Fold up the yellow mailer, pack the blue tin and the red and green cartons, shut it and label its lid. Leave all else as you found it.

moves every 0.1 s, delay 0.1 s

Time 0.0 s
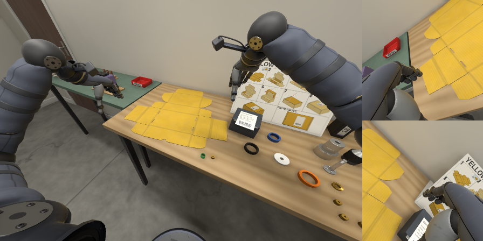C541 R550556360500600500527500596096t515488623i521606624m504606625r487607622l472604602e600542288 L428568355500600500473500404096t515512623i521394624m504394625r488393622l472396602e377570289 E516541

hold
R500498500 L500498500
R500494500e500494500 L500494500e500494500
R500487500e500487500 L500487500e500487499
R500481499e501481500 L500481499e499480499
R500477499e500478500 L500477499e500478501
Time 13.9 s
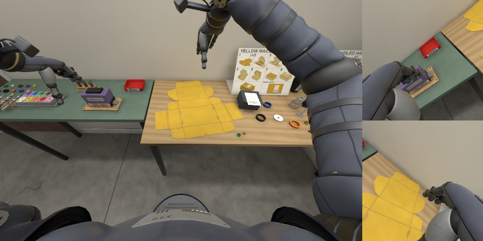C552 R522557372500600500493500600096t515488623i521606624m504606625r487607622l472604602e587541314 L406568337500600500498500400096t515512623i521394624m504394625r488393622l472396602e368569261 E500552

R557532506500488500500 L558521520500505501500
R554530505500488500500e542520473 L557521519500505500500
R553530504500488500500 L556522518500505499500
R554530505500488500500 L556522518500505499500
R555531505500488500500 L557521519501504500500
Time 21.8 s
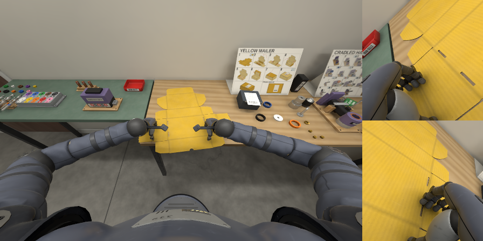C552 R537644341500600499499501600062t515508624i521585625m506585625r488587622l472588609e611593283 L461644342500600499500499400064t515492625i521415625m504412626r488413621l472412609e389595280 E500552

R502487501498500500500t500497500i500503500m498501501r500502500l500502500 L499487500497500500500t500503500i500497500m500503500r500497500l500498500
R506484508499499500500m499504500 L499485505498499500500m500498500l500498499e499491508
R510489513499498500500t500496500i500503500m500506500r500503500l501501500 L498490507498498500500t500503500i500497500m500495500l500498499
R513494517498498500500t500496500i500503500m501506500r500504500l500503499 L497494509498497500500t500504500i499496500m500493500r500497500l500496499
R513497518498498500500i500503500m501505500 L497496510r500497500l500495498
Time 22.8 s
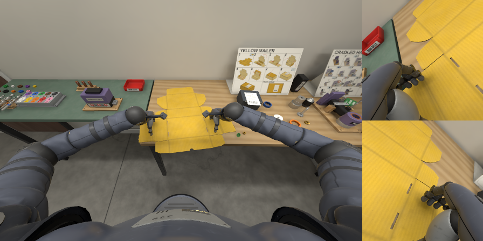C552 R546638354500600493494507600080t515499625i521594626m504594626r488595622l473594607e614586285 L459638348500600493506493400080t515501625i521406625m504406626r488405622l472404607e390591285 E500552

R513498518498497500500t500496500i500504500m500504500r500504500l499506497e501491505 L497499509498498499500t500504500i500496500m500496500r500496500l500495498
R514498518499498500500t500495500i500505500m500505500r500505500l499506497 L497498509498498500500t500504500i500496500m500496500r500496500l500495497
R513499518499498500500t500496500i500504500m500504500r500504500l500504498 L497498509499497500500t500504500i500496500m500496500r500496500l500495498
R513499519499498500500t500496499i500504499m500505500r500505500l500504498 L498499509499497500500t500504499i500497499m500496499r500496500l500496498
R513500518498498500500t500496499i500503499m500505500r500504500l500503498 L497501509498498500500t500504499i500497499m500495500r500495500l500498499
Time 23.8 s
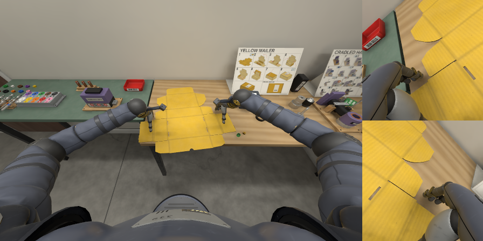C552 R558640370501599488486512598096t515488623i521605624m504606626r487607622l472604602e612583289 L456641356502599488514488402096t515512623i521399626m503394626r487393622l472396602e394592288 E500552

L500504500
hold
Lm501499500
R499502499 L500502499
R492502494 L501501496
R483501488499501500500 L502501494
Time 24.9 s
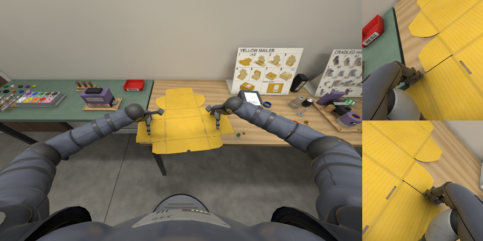C552 R549643362501599489489511599096t515488623i521606624m504608625r487606622l472604602e611586289 L453643353501599489512489401096t515512623i521399626m505392625r487393622l472396602e390592284 E500552

R498501470499504500500m501497500 L491501485499504500500m499502500
R500501470499504500500 L495501482499505500500i500495498
R500501470499504500500m500497501 L497501480499505500500i500494498m499502501e488493490
R501500472499504500500 L499501480499505500500
R501501474499504500500 L499501483499505500500i500495498
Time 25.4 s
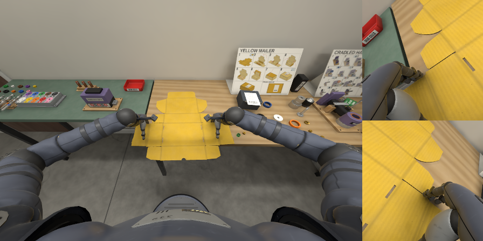C552 R548644347500599489496511599096t515488623i521606624m505607625r487606622l472604602e616587282 L449644345500599488505488401096t515512623i521396625m504393625r487393622l472396602e384589278 E500552

R501501484 L500501489i500498500m500503501
Li500501500
hold
Lm500504501
R500499500m499498501 L501500500
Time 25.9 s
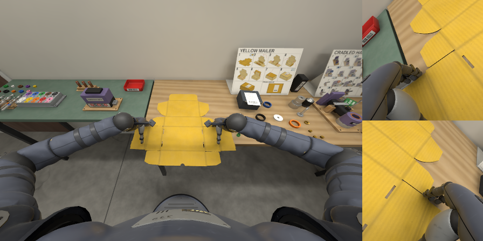C552 R548643340500599489500511599096t515488623i521605624m505606625r487606622l472604602e618587279 L449643340500599488500488401096t515512623i521394624m504393625r487393622l472396602e381588276 E500552

R500493499500500500500 L501495500
R501486497501500500500t500501500m499499500r500499500l500499500 L501489500m501503500
R503485490504500500500t500505502i500497501m500499500 L503487502500501499500m501499499
R507489480508501500500t500513503i500492502m500496499r500495500l500497502 L506490503501501498500
R512493465515501499500t500505501i500499500m500501499r500496500 L511493505502502496500m500497500
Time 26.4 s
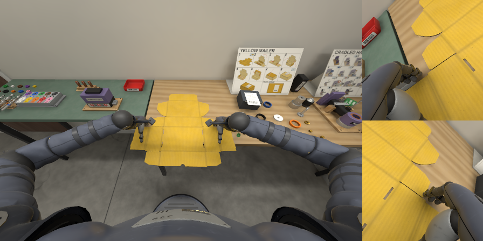C552 R549639338500600491500509600096t515489623i521605624m504605626r487606622l472603603e620585278 L449640340500599488500488401096t515512623i521394624m504397626r487393622l472396602e381587276 E500552

R516496453521500499500t500510502i500498501m500499500r500495500l500497502 L516496507502502495500
R515500455521500500500t500498499m500497500r500498500l500501500e523489454 L524498511503503493500
R511505463519500501500t500502501i500496501m500496500r500498500l500498501e515491463 L531500515504504490500
R506511470518500500500t501511502i500491502m500494500e508499472 L534502518504505489500
R502515471517500500500t500498500i500499500m500499500 L535502519504505488500
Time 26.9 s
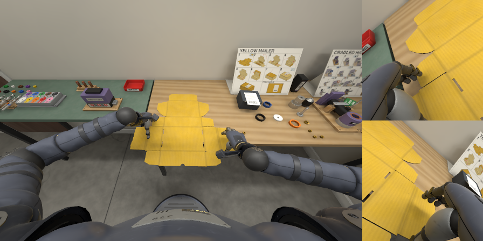C552 R556638320500597524501476597088t515497625i521600626m504600625r488600622l472600604e631581258 L460638346511599492494493400096t515512623i521394624m504394626r487393622l472396602e385590280 E500552

R498517470519500499500t500509501i500496501m500496500 L536501518504505488500
R496518470521500499500t500491497i500503498m500501500 L535500517504505489500
R491517477518500500500t500499500i499500500m500498500 L531501515504504490500
R486514486513499500500t500509500i500495500m500496500 L526502513504503491500
R476512495510500500500t500495499i500502499m500501500 L519503510503502494500e509505505
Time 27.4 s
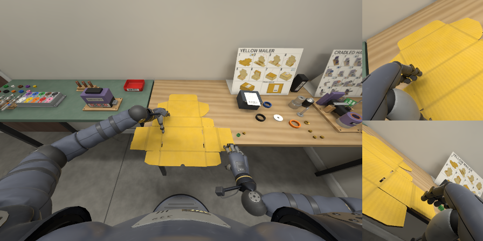C552 R555646306501584555501445584083t515500626i521596626m504598625r488600622l472598606e629590247 L479639355530595497484502401096t515512623i521394624m504394626r487393622l472396602e394596285 E500552

R465510500508500500500t500494498 L512504507502502496500
R454507503 L508507504501501497500
R448503505502500499500e459542511 L505511502500501498500
R447501505e457538513 L503516501
R451497505e459531511 L501519500
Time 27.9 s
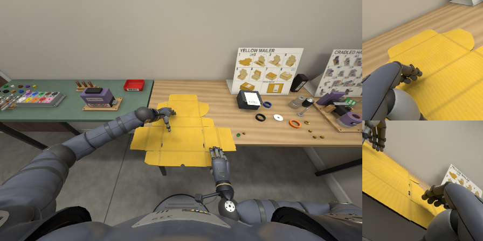C552 R535650306501577564501436577088t515496624i521598625m504598625r488600622l472598606e613610248 L486642359537593498481506402096t515512623i521394624m504394626r487393622l472396602e398599287 E500552

R465484507e472520510 L500514500
R478469510501499501500e484510511 L499512498499500500500
R485462513500497501500e491504514 L500511498
R484461515499495500500e491501518 Lt499499500r497501500
R484465519497495500500t502505502
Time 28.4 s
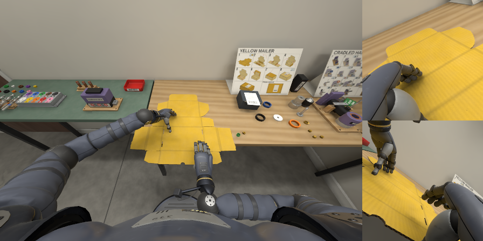C552 R518640310499576565499435576093t513491623i521598625m504599625r488600622l472598606e599620255 L486644360538592499481507402096t516513623i521394624m504394626r489393621l472396602e399600287 E500552

R484472524495495500500t503507502
R486480529493494500500t504509502 Lt498498501
R487486533491494500500t504509502 Lr498502501
R491493536488495499500t504508502e494489532 L500512498
R493499538487495499500t504510503e495487532
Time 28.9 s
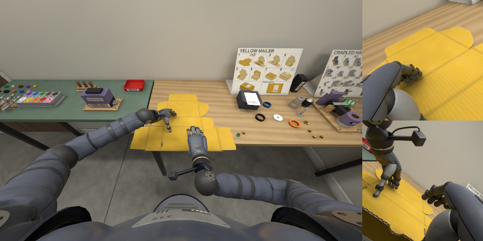C552 R510627321494583556490444582093t513491623i521598625m504599625r488600622l472598606e594619267 L486644360538593499480506402096t516513623i521394624m504394626r488392621l472396602e399600287 E500552

R495508540486496499500t504512503e496487528
R498516539485498499500t504513503 Lr498503502
R500518533487500499500t504513503
R500517525491501499500t503513502
R501511516495500500500t502513502 Lt498498501
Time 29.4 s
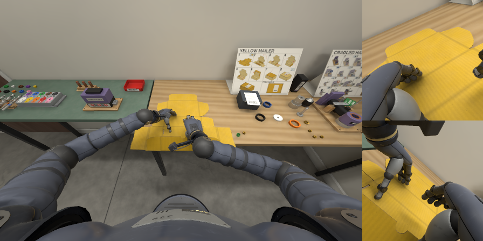C552 R508632337494594533484466593091t516492624i521598625m504599625r488600622l472598606e591613280 L486644360538593500481507402096t516513623i521394624m504394626r488392622l472396602e399600287 E500552

R502508510t502517503
R502507507501501500500t502519503 Lr498504501
R502507507t501521503 Lt498499500r498505501
Rt501522503
R502505505503501500500t502523503
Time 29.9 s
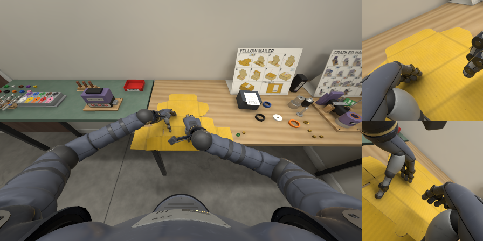C552 R507633340495596527483472595095t516489623i521598625m504599625r488600622l472598606e590613283 L486644360538593500481508402096t515511623i521394624m504394626r487392621l472396602e399600288 E500552

R503496495507501501500t502523503 Lt497500500r498506501
R504487484511501502500t502523503
R507484477513502502500t501519502e511504483 Lr499506502
R512488474512503502500t500509501e514503481 Lr499506502
R519494475510504501500t499502500e519501477
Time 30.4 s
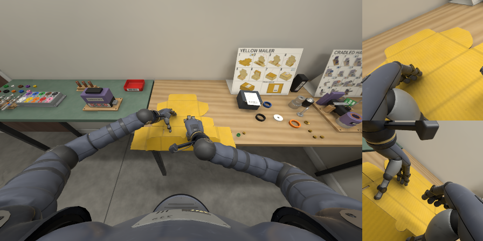C552 R509629333494592538485461591075t517509626i521598625m504599625r488600622l472598606e593614277 L487644360538592500481508402096t516513623i521394624m504394626r487393621l472396602e399600287 E500552

R525502478508504501500t498497500e525498473
R534509479507504501500t498493500e533492468 Lt496498500
R541513480505504500500t497491499e539485466 Lr499506502
R545514487503504500500t498491499e542476469
R546514494t499491498e542467473 Lt496497501
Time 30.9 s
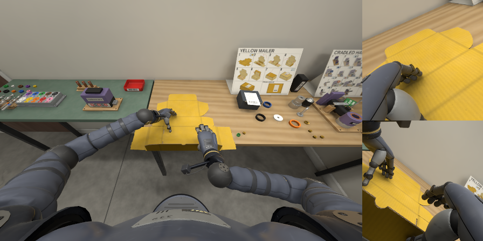C552 R524629321495586552492448585078t516505626i521598625m504599625r488600622l472598606e608611263 L487644360538592500481507402096t516513623i521394624m504394626r487393621l472396602e399600287 E500552

R545513498501501500500t500493499e539463477 Lr500507502
R540511499500501500500e531466482 Lt496496501
R524507500e517479490
R508503501t500499500
R500501502
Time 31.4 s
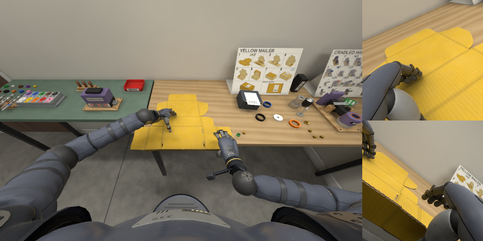C552 R544635319496585553495447584088t515495625i521598625m504599625r488600622l472598606e625595252 L486644360538593500481507402096t515513623i521394624m504394626r487393621l472396602e399600287 E500552

hold
Lt495496501r499508503
Lt495495501
R500501502
R500501503 Lr500508502
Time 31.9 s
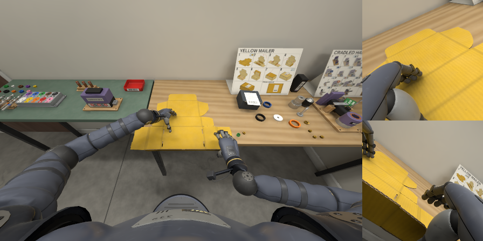C552 R544635319496585553495447585089t515495625i521598625m504599625r488600622l472598606e625595252 L486644360538593500481508402096t515513623i521394624m504394626r487393622l472396602e399600287 E500552

hold
R500501502 Lt495495501
hold
Lr500509502
hold
Lt495494501
R500501502
R501498511498500501500
R501494523496499503500 Lt494493501
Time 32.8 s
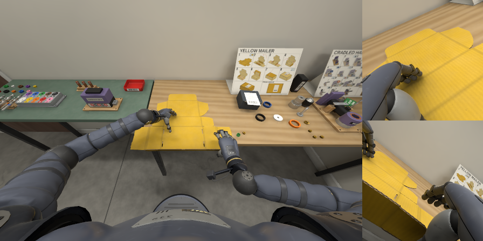C552 R544635320496585553495447585089t515495625i521598625m504599625r488600622l472598606e625595253 L486644360538593500481507402096t516513623i521394624m504394626r487393622l472396602e399600287 E500552

R499493529494498504500
R494494528492498505500
R488495524490499505500 Lt495492502r500509502
R482497520488499505500t501502500 Lt495491502
R473500516485499503500e481508534
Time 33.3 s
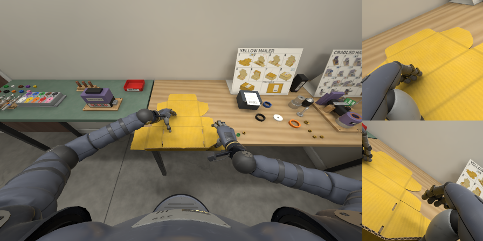C552 R542632331489590542496457590090t514494624i521598625m504599625r488600622l472598606e624594260 L486644360538593500481507402096t515513622i521394624m504394626r487393622l472396602e399600287 E500552

R465503511484499500500 Lt495490502r500510502
R462505505486499496500t502501500
R463507499488499492500 Lt495489502
R468508495492499491500t503500500
R475508493495500493500 Lt495490502r499509502
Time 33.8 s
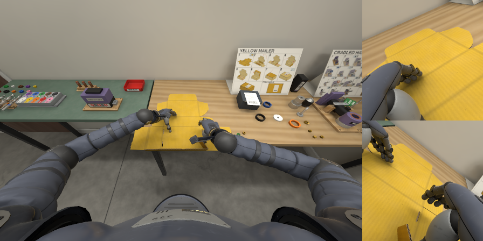C552 R525634334492598518494481598087t513496624i521598625m504599625r488600622l472598606e609601278 L486644360538593499481507402096t515513623i521394624m504394626r488393621l472396602e399600287 E500552

R486506495498500495500t503499500 Lt495491501
R495502499e494501506 Lt495492501
Rt502498500 Lt495493501
Lt495494500
R502502509501495501500 Lt495495500
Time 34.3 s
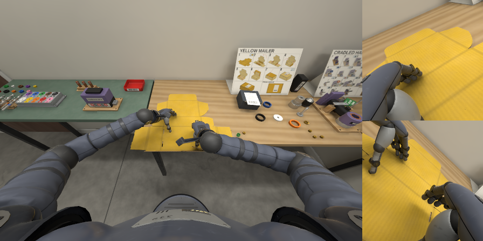C552 R518636332499599515492485599087t516496624i521598625m504599625r488600622l472598606e600604284 L487644360538593499481507402096t515512623i521394624m504394626r488393621l472396602e399600287 E500552

R504503519504489501500 Lr499509503
R508502520504488501500t500499500
R511501515503489501500 Lt495494501
R517500507503490501500t499499500 Lt497495501
R525499500502490501500
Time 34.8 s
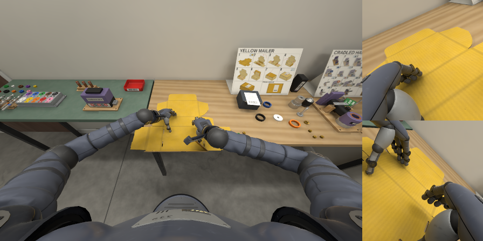C552 R521636338495598519476481595089t516495624i521598625m504599625r488600622l472598606e607600282 L487644360538593499481507402096t515513622i521394624m504394626r488393622l472396602e399600287 E500552

R532498494500489500500t499500500 Lr498509502
R536497492500489500500t499501500e538465474
R526498494500492501500
R511500498
hold
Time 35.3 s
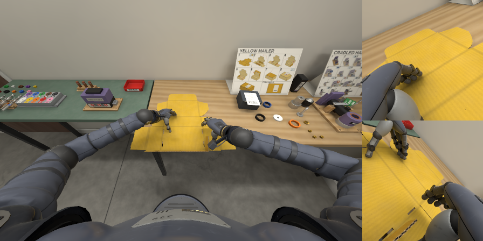C552 R536635336491598520460478589089t515495624i521598625m504599625r488600622l472598606e624586271 L486644360538593500481508402096t515513622i521394624m504394626r488394622l472396602e399600287 E500552

hold
R500501502 Lt497494501r498508502
Lr498508502
hold
R501502502
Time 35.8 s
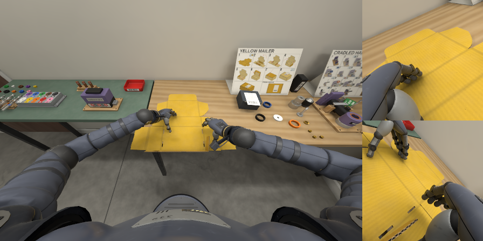C552 R536635335491598519459478589089t515495624i521598625m504599625r488600622l472598606e624586271 L486644360538593499481507402096t515513622i521394624m504394626r488394622l472396602e399600287 E500552

hold
Lr498508502
R500501502
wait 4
R500489502499500500500 L499506498r498507502
R501479503498501501500 L500499498t497493501i500501501m500501500r498509502
R503479505495504503500 L500495498500501500500r498508502
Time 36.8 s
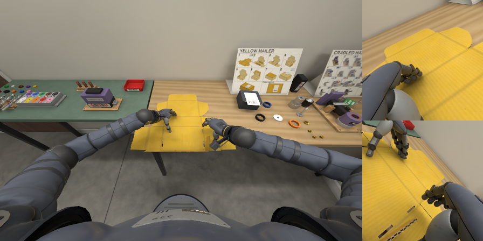C552 R536634335491598519459479589089t515495624i521598625m504599625r488600622l472598606e624585271 L486644360538593499480507402096t515512622i521394624m504394626r487393622l472396602e399600287 E500552

R505486507490506505500t500499500i500501500m500501500r500501500l500502499 L501492496501502500500t500498501i500502501m500502500r499508501l500501501
R508490511486509508500 L503491492503504500500t502503501r500502500
R511494514482512511500t500498500i500502500m500502500l500503499 L505492490504507500500t502501501i500503501m500504500r501498498l500502501
R514497516479514513500 L507495486505510501500t502501501i500503501r502496498
R515499517477515515500r500501500l500502499 L508496483507513502500t501496501i500503501r501499499
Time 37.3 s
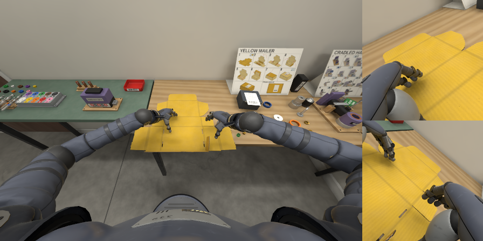C552 R540626339481598501473494596091t515494624i521600625m504600625r487600622l472599605e625580273 L488641356537593500474510404096t514509624i521396625m504396626r486402623l472397603e397599286 E500552

R515500517476516515500m500501500 L509496480509515501500t501496501i500501500m500499500l500503502
R514501517475516515500t500499500i500501500m500502500r500502500l500501499 L510496478509516501500t500487502i500505501m500502500r500503500l500504502
R514500517476516515500 L511497476509517502500t500497500i500502500m500504500r500504500l500502501
R515501516476516515500t500498500i500502500r500502500l500501499 L511496477510517502500i500503499m500508500r500504500l500502501
R515501516476516515500l500500501 L511496477510517501500i500502498m500504500r500505500l500502501
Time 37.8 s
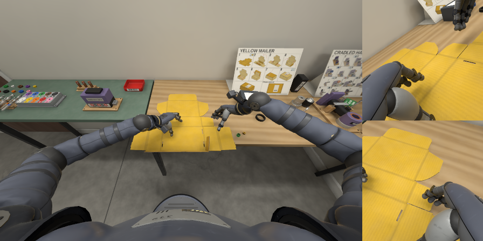C552 R546626347451582470498533594095t515492624i521602625m504602625r487602622l472601604e624579277 L493639346535594505449523417083t515500626i521405627m504400626r487402622l472402605e394597283 E500552

R515502515476516515500i500501500m500501500r500502500 L511497476509517501500t500498499i500503498m500504500r500504500l500506503
R515502515476516514500r500501500l500500501 L510497476509517502500t500494499i500501499m500505500r500504500l500506503
R514502515476516514500t500499500i500501500m500502500r500501500l500502499 L510496477509517502500t500491500i500504500r500505500l501507503
R514501515476516515500t500499500 L510496479509516501500t500497500i500505500m500505500r500505500l501504501
R515502514476516515500t500498500i500501500m500502500r500501500 L509498480508514501500t500497500m500505500r500505500l500504501
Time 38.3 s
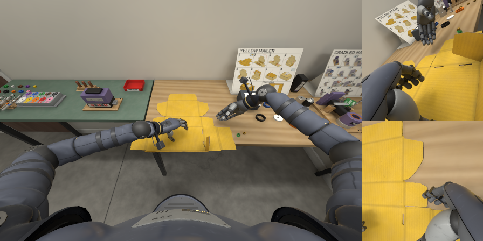C552 R553625355422548459508572569096t515491624i521604625m504603625r487604622l472601604e619582282 L498637333534593511426534442074t515497625i521408626m504408626r487409622l472408608e390593283 E500552

R514503513476516514500r500501500e489504512 L508500483506512501500i500504500m500505500
R513503513476516514500t500498499i500502499m500502500r500502500l500501499 L506501486504510501500i500504500m500505500r500503500l499500500e500491507
R513502513476516515500 L504503491503507501500t500498500i500503500e500493506
R513502512477516514500t500499500 L502506495502504501500t500497500e501499502
R511502510480514512500 L501509497501502500500i500502500e502503500
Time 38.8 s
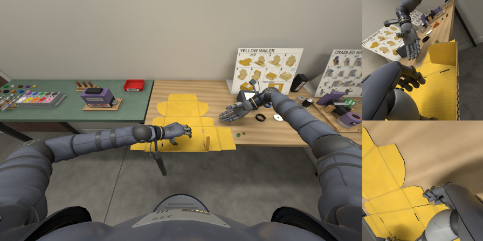C552 R560624363404507473499596529096t515488623i521605624m504606625r487606622l472602604e612585288 L502636325534593514415537462063t515493625i521415625m504415626r487414622l473415610e390589286 E500552

R508502508484510510500 L500511498t500490500i500506500m500503500e502504499
R500507504491505506500 L500511499t500499500i500501500m500501500l500498499e502504499
R493511502 L500509500i500498500m499500500
R489514500500498500500 L500508500l501502500
R488514500 L500509500m500499500l499497499
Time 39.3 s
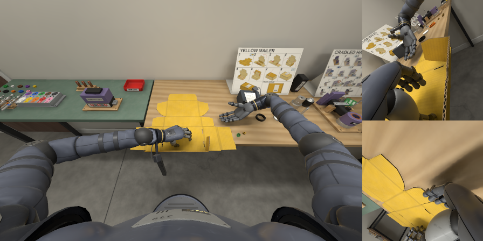C552 R561626367401488488488599506096t515488623i521606624m504606625r487607622l473601604e607587292 L503641325535593514415538464056t515488625i521418625m504417626r487415622l473416611e390591285 E500552

R477509501501496499500 L500508500t499504500
R465504502501494499500 Lt500505500
R456502502501492499500 L499505501500500500500t500506499l499495498
R453503502501492499500 L499504501
R457503501501493500500m501502499 Lt500506499
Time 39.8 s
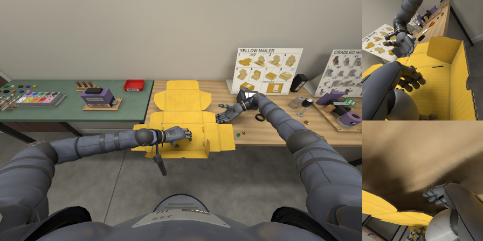C552 R547630367403490480488599507096t515488623i521606624m504605626r487607622l473601604e599590297 L503642325534593515414537464057t515488625i521416625m504416626r487415622l473417611e391591286 E500552

R465502501500494500500m501503499 L499503500t499507500
R480502501m501504499 L499497501t499508500
R491502501l500502499 L498490503498498502500
Rm500504499l500503499 L494490508496493506500
Rm500504498l499503498 L489496513493488510500t500499501
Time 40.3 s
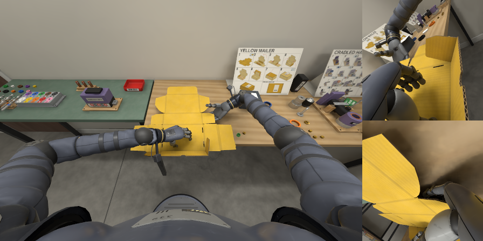C552 R533630367404491472489599506096t515488623i521606624m504605626r487607622l473602604e592591301 L502640326532594514414535462064t515495624i521416625m504416626r487415622l473417611e391590286 E500552

Rm500504498l499504498 L484503519490483515500t500497501
Rm500504498 L481505524488480518500t500496501
Rm500505499l499503498 L483506521489481517500
L487508516492486513500t500498500
L492514509496492508500
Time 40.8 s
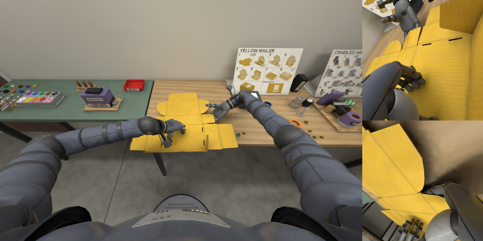C552 R533630367404491472489599506096t515488623i521606624m504606625r487607622l472604602e592591301 L493641334505600502424506435061t515492625i521416625m504416626r487415622l473416611e396590292 E500552

L496518504498497504500
L497517501
Ri500498501m500501499 Lm499498501
Rm500500499 Lm498497501
Ri499496501r500497501
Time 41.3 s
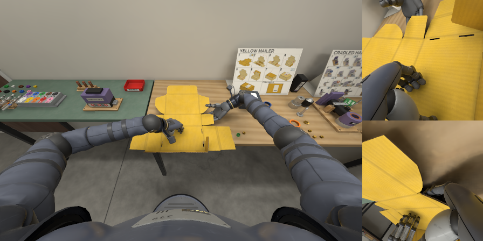C552 R533630368404492472489599507096t515488623i521607623m505609625r487609621l472602603e592591302 L492644337500600500429500430059t515491625i521416625m505417624r487415622l473416611e398591294 E500552

R500503500501500501500m499499499r500496501l499504498 Lm498496501
R498503496510499498500i499496501e517501489 Li500498501
R496501491521498495500i499495501m499498499r500496501l499504497 Lm499496502
R496500487527497494500i500494501r501496501
R495498486529497493500i500493502l500502499 Li500497500
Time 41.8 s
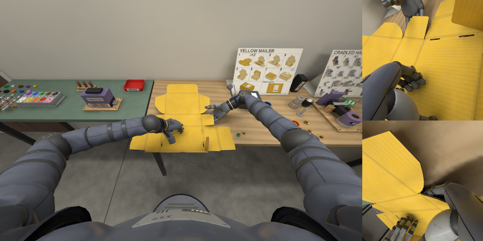C552 R532630365405500470494597522096t515488623i521605624m503606625r487606622l471605602e599591297 L492644337501600500429501430059t515491625i521417625m503416625r487415622l473416611e398591293 E500552

R494497486530498493500i500492503m501500499r501500500 Lm500496501
R494496485530498493500i500489504r500502499
R496496481531497495500i500486504m501500501l499506496
R498496477530497497500i500486504m500500501 L497511500
R498496474526498499500i501486503l500499500e524496467 Li500496500
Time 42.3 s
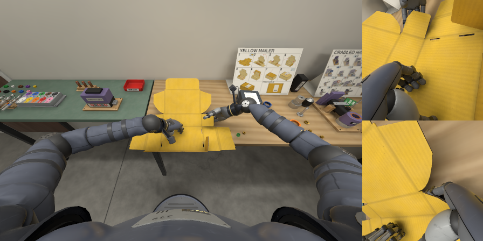C552 R531630357408529475503572570096t515487623i520605624m504607624r488606621l472606601e614591282 L492644337500600500429500430059t515491625i521417625m504416625r487415622l473416611e398591293 E500552

R499498475521499500500l500499501 Lm500495501
R498500484512499500500 Li499496500
R498501494 Lt500500499
R498501500500499501500 Lm500495502
R500501500498499501500i499493501 Lt500501499
